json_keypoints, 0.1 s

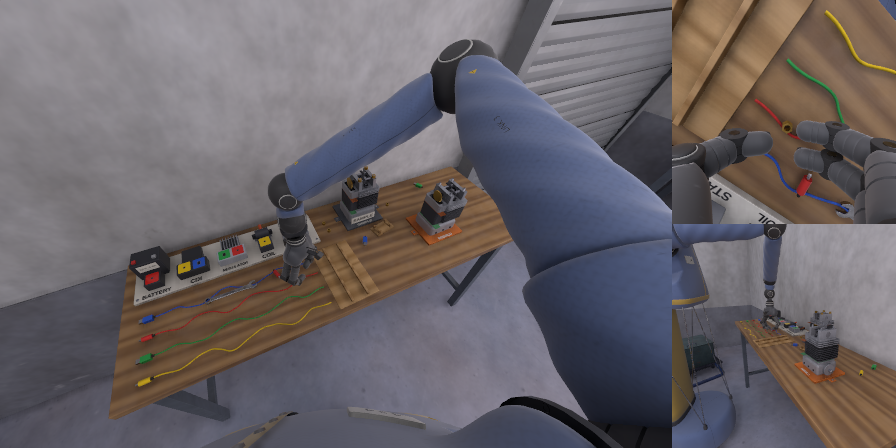R 606 80 42, 0 -1 -100, -84 54 -1, 22, tips 0 -23 159, 15 22 160, -15 21 160. Base. Head -4 47. Camera 137 -8 797, 67 -4 -74, -6 -100 0
{"arm": {"points": [605.4, 80.5, 162.4, 623.3, 68.5, 42.5, 588.1, 91.0, 42.3], "thumb": [0.0, -22.8, 158.7], "index": [15.2, 21.5, 159.7], "middle": [-15.2, 21.5, 159.7]}, "base": [0.0, 0.0, 0.000], "head": [-0.063, 0.829]}

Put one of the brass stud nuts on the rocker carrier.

{"arm": {"points": [606.4, 79.6, 156.7, 623.2, 67.6, 36.6, 588.0, 90.5, 36.8], "thumb": [0.0, -22.7, 158.8], "index": [15.2, 21.7, 159.7], "middle": [-15.2, 21.8, 159.8]}, "head": [-0.060, 0.828]}
